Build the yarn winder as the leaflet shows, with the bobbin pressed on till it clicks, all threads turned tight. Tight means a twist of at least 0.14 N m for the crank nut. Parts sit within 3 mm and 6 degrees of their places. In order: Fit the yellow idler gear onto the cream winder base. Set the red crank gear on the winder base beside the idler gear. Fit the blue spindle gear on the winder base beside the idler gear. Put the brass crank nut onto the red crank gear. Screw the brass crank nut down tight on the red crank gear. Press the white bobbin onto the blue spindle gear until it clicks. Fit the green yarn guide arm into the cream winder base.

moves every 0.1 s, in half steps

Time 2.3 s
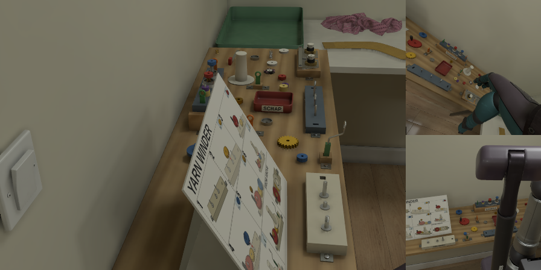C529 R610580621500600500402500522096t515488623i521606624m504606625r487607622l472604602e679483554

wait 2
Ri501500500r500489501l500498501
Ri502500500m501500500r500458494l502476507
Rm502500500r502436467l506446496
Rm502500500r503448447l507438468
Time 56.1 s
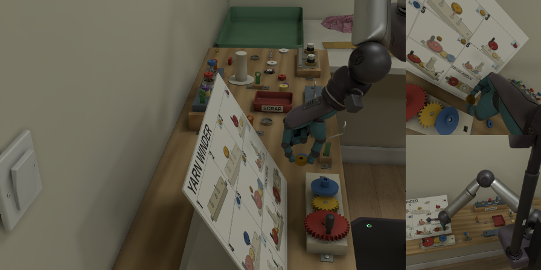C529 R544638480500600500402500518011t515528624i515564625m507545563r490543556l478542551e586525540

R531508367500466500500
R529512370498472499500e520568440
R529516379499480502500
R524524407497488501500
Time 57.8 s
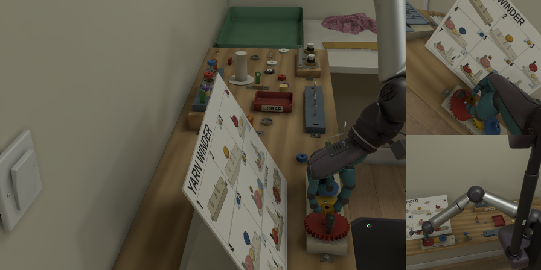C529 R551645449500600500400500498011t514529624i515564625m507545563r490543556l478542551e590544526

R506504501
R503504502
R501504503
R501506503
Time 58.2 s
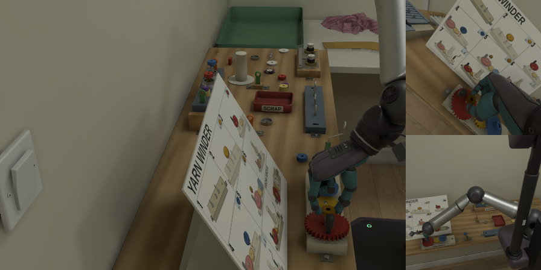C529 R552646449500600499400500498011t514529624i515564625m507545563r490543556l478542551e591544525

R502508504
R503510502
R503510502
R502508501
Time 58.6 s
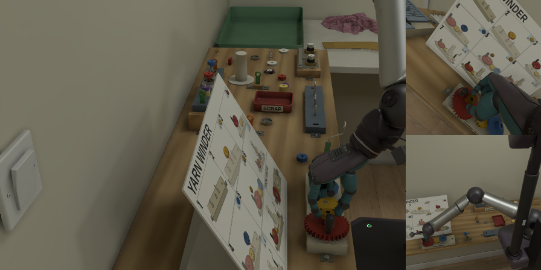C529 R552648449500600499400500498011t514529624i515565625m507545563r490543556l478542551e591545525

Rt502509498
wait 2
Rt500505499i501495499m500500501r500500501l500500501
Rt499496500i500504500m500500502r500499502l500499502
Rt498496500i502505500m500500503
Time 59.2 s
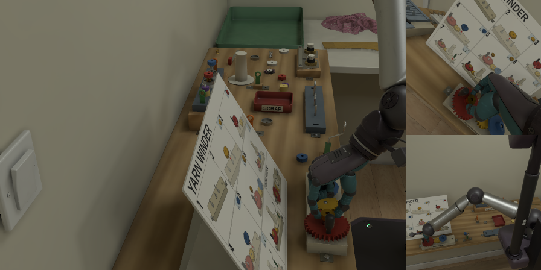C529 R552648449499600499400499498012t514528624i515565625m507545564r490543557l478541552e591546525

Rt493497500i507503500m500500503r500499502l501499502
Rt487502500i512498500m500500503r500500502
Rt485507500i513493500r500500502l501500502
Rt490509500i509492500
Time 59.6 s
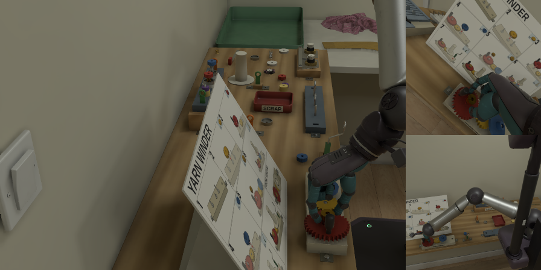C529 R552649449500600499400500498013t502527624i527566626m507544568r490542559l479540554e591546525

Rt498509500i502491499m500500501r500500501
Rt506511499i496489498r500500501l500500501
Rt510511499i494489497m500500501
Rt510506500i495492498
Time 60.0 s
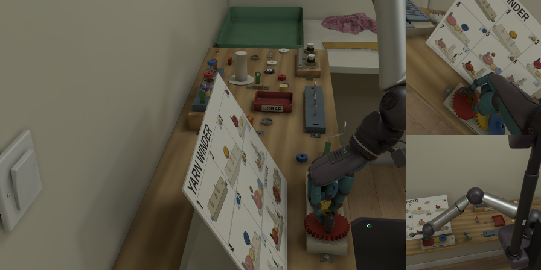C529 R552649449500600499400500498000t500536624i529558625m507544569r490542561l479541555e591546525

Ri495493497m500500501
Rt510505499i495493497r500500501
Rt510506498i494493497
Rt512506498i494493497
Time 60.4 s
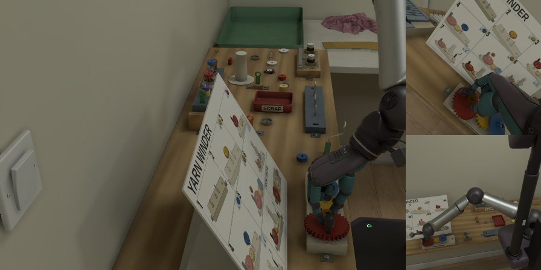C529 R552649449500600499400500498004t503533624i526560626m507544569r490542562l479541556e591546525

Rt512507497i494492496
Rt512509497i494492497l500500501
Rt511510497i495491497m500500501
hold
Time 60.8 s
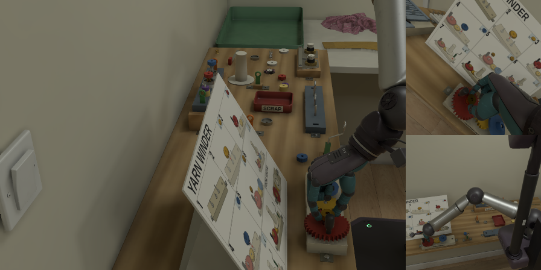C529 R552649449500600499400500498010t510529624i518564626m507544570r490542562l478540556e591546525

Rt503499500i497501500
Rt501496500i499504500
Rt500495500i500505500
Rt496497499i504503499
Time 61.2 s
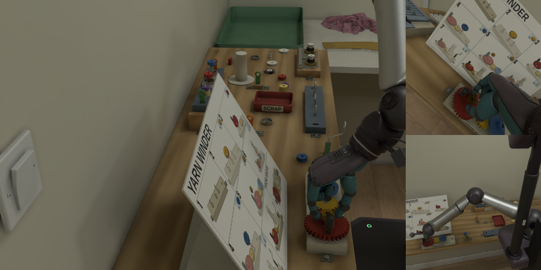C529 R552649449500600499400500498015t513526624i515567626m507545570r490542562l478540557e591546525

Rt490501500i510499500
Rt486506500i514494500
Rt487508500i512492500
Rt494509499i505492499
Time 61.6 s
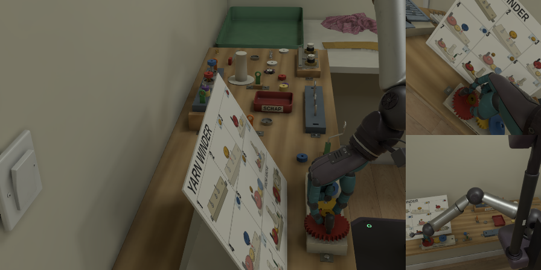C529 R552649449500600499400500498010t499529624i529564626m507545570r490542562l478540557e591546525

Rt503510499i498490498
Rt509512499i494489497
Rt510507500i494492498
Rt510506500
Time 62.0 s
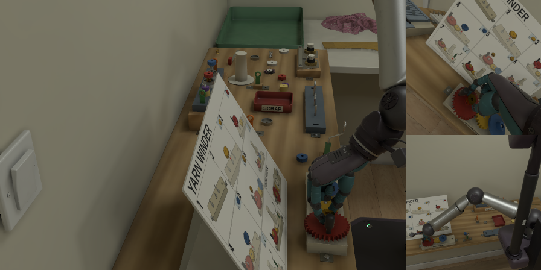C529 R552649449500600499400500498001t501535624i528558625m507545570r490542562l478540557e591546525

Ri495493498
Rt510506498i495493497
Rt511506498i494493497
Rt512507497i494493496
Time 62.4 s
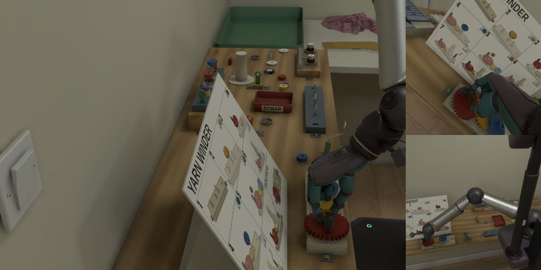C529 R552649449500600499400500498005t503533624i525561626m507545570r490542562l478540557e591546525

Rt512508497i494492496
Rt511510497i494491497
Rt510510497
Rt505499500i497501500
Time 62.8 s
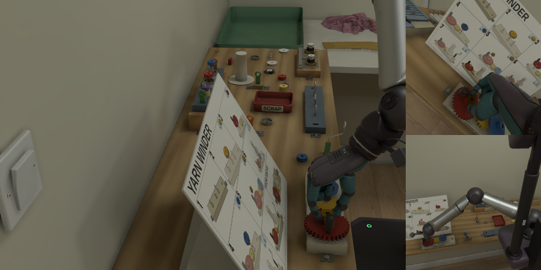C529 R552649449500600499400500498010t511529624i516564626m507545570r490542562l478540557e591546525

Rt503497500i499503500
Rt501495500i499505500
Rt498497500i502503500
Rt492500500i508500500
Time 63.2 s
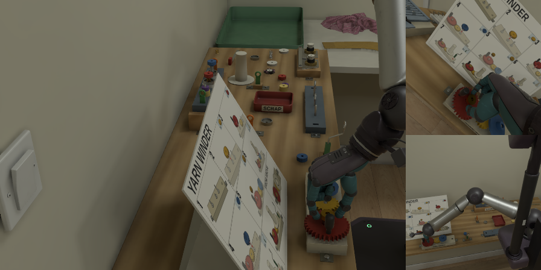C529 R552649449500600499400500498016t513525624i515569626m507545570r490542562l478540557e591546525

Rt487504500i513496500
Rt486508500i514493500
Rt491509500i508492500
Rt500510500i501491499
